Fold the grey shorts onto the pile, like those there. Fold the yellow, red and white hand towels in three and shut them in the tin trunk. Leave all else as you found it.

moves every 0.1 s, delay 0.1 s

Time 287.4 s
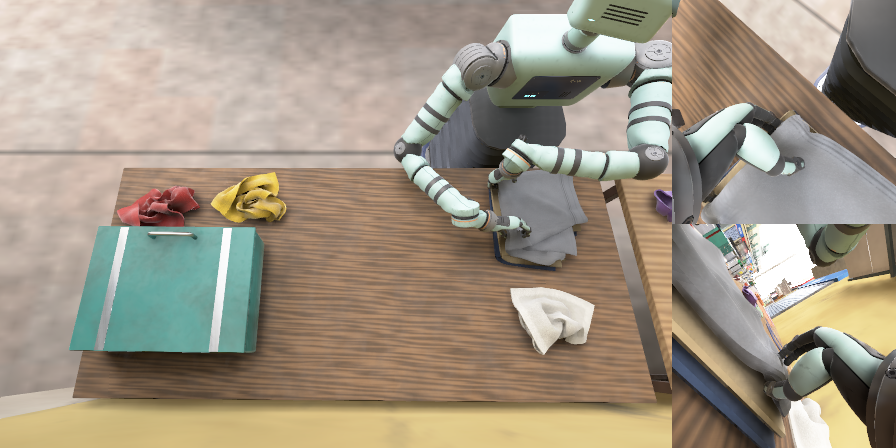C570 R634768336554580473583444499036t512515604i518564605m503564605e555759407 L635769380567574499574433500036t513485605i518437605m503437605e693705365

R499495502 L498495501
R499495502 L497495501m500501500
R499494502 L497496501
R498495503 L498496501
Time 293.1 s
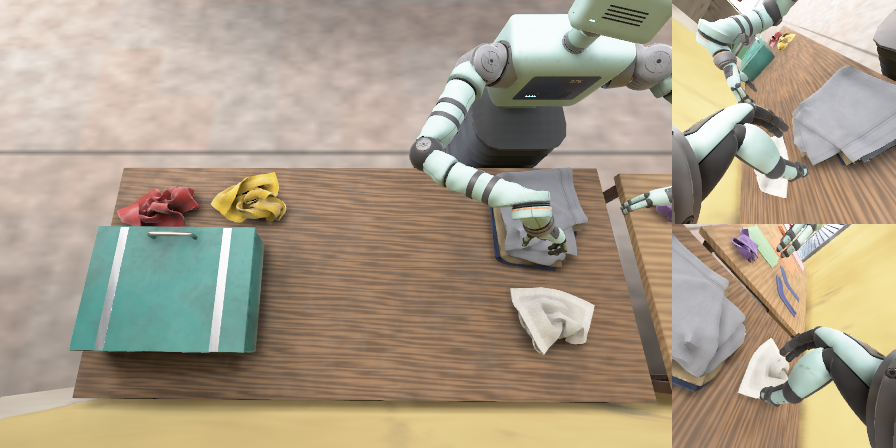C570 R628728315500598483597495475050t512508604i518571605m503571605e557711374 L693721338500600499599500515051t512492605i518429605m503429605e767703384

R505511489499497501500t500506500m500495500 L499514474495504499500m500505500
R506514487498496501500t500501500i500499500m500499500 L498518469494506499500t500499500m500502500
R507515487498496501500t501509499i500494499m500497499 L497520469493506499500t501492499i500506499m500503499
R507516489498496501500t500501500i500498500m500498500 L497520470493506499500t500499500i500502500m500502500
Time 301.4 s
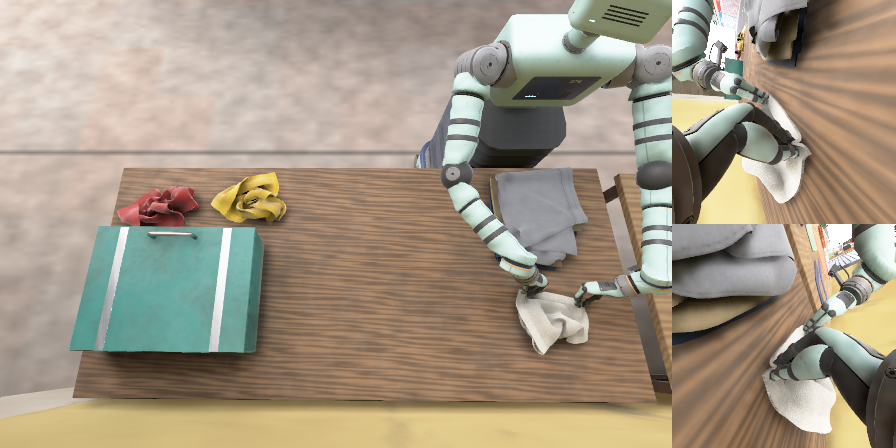C570 R641777294499594466600500495000t512533606i518545606m505546607e583734371 L681777285486587452596500472000t513470605i518457606m504456606e724730368

R500476502 L500476504
R499477502 L500477505
R499478501 L500478505
R500479501 L500479505
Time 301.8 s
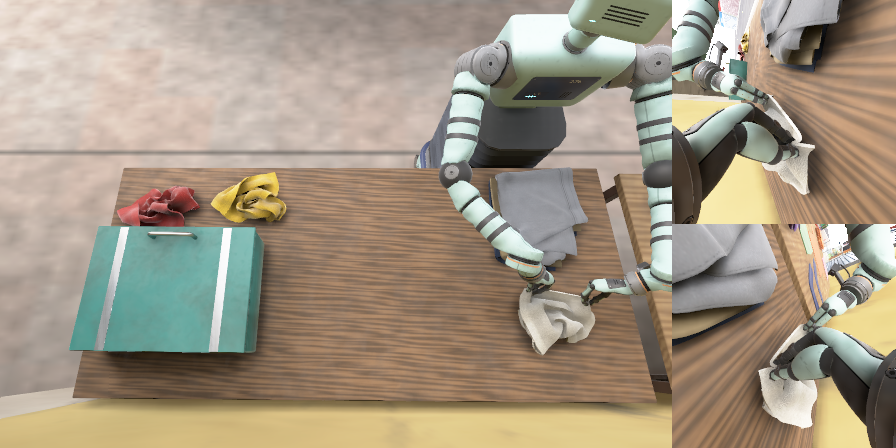C570 R641769294499594466600500495000t512533606i518545606m505546607e581731370 L681768285486586452596500472000t513470605i518457606m504457606e727729368

R499480501 L500480505
R499481502 L500481505
R499484502 L500484505
R499489501 L501489504
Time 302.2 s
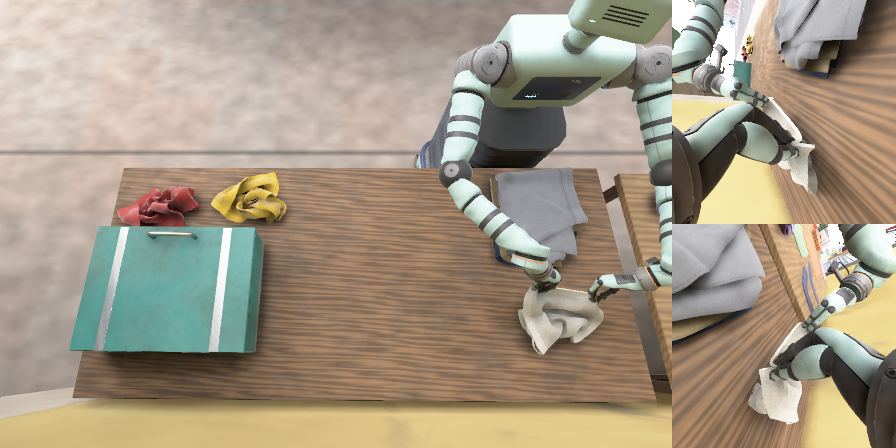C570 R641760294499594466600500495000t512533606i518545606m505546607e580726369 L681759287486586452596500472000t513470605i518457606m504456606e731727368

R500493501 L500494503
hold
hold
L500498502
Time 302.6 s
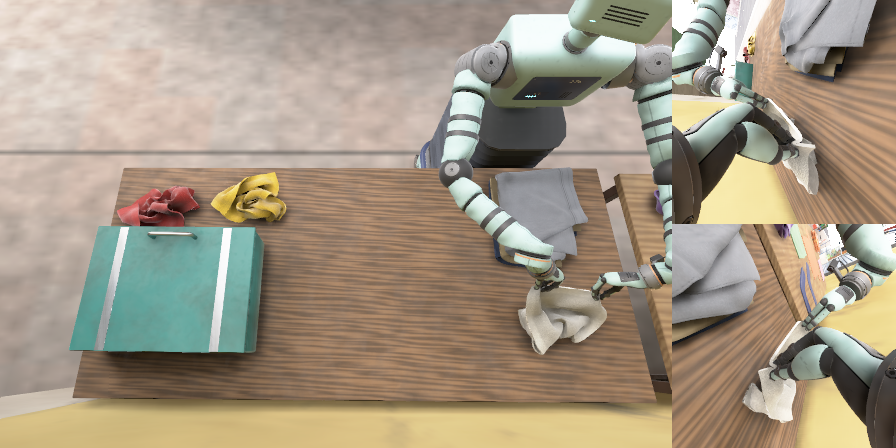C570 R641758294499594466600500495000t512533606i518545606m505546607e580726369 L681757288486586452596500472000t513470605i518457606m504456606e731727368

R500497502 L500496502
R499489502 L500488502500498500500
R499479501499500500500 L499479503500497500500
R498469501497499500500 L498470505500495500500
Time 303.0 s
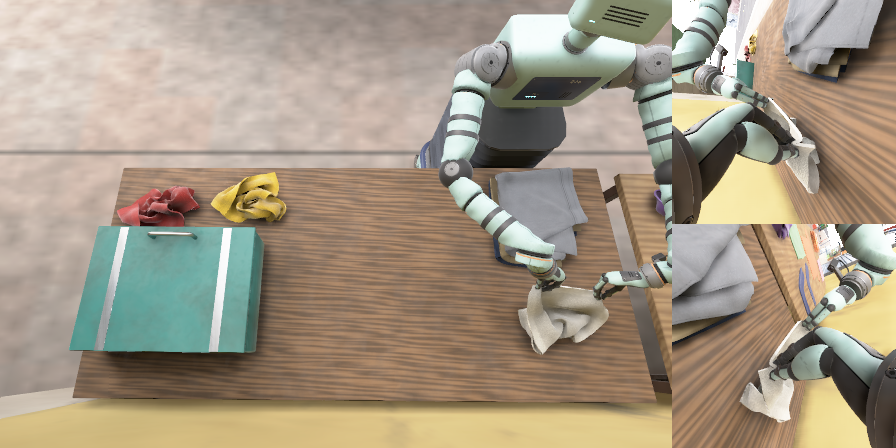C570 R641753294499594465600500496000t512533606i518545606m505546607e579724368 L681753288487587452597500474000t513470605i518457606m504456606e733725368

R498463502 L498463506500494500500
R498461502498500500500 L498461506500493500500
R497461502497500500500 L497461506500493500500
R497461502497500499500 L497461506500493501500
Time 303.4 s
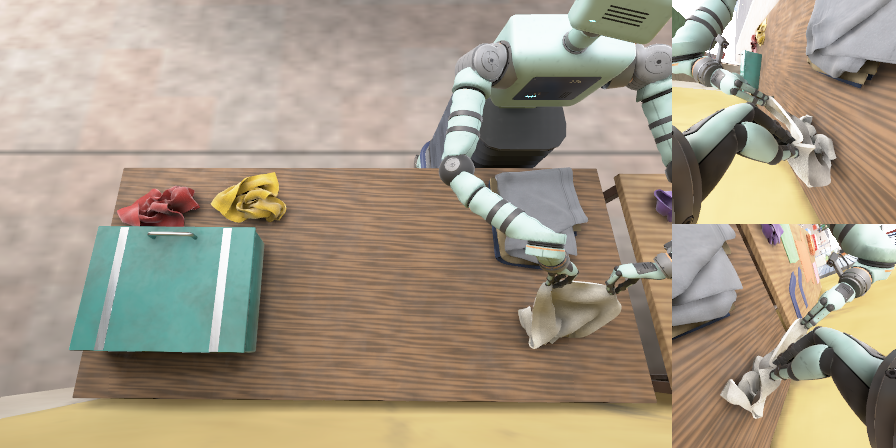C570 R640737294499592461600500496000t512533606i518545606m505546607e577716367 L680737290493587450599500485000t513470605i518457606m504456606e737719367

R497461502497500499500 L497461507500494501500
R497462502498500500500 L497462508500495500500e503478497
R497462503498499500500 L497461508499496500500
R495461505498500500500 L497461508499497501500
